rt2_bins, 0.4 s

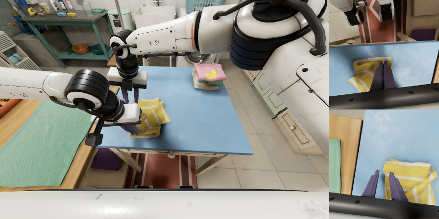R 486 154 845, 5 17 -98, 3 -98 -17, 30. L 349 121 826, 15 -11 -98, -2 99 -11, 3. Base. Head 0 52. Camera 145 0 1229, 61 0 -79, 0 -100 0

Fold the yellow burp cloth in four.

0 127 107 146 123 131 115 189 128 128 128 128 128 128 255 128 128 128 128 128
